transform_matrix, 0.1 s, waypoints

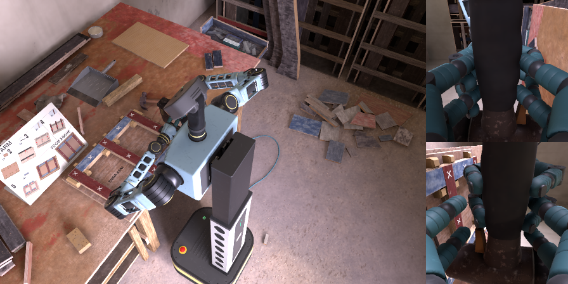R 323 -227 1033, 0 98 -19, 0 19 98, 58, tips 19 -37 131, 19 37 131, -19 37 131, -19 -37 131. L 305 -221 1042, 2 -100 1, 1 -1 -100, 33, tips 19 25 130, 19 -24 130, -19 -21 130, -19 25 130. Base. Camera -424 648 2382, 31 -50 -81, -85 -52 -1
right matrix: -1.000 0.002 0.002 0.323 0.002 0.190 0.982 -0.227 0.001 0.982 -0.190 1.033; gripper: 0.058; thumb: 0.019 -0.037 0.131; index: 0.019 0.037 0.131; middle: -0.019 0.037 0.131; ring: -0.019 -0.037 0.131
left matrix: -1.000 0.008 0.020 0.305 -0.020 -0.005 -1.000 -0.221 -0.007 -1.000 0.006 1.042; gripper: 0.033; thumb: 0.019 0.025 0.130; index: 0.019 -0.024 0.130; middle: -0.019 -0.021 0.130; ring: -0.019 0.025 0.130
base: 0.000 0.000 0.000

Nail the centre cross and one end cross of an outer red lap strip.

right matrix: -1.000 0.004 0.003 0.264 0.004 0.194 0.981 -0.227 0.004 0.981 -0.194 1.029; ring: -0.019 -0.038 0.131
left matrix: -1.000 -0.017 0.018 0.247 -0.017 -0.002 -1.000 -0.220 0.017 -1.000 0.002 1.039; gripper: 0.019; thumb: 0.019 -0.008 0.115; index: 0.019 0.022 0.100; middle: -0.019 0.024 0.096; ring: -0.019 -0.025 0.097
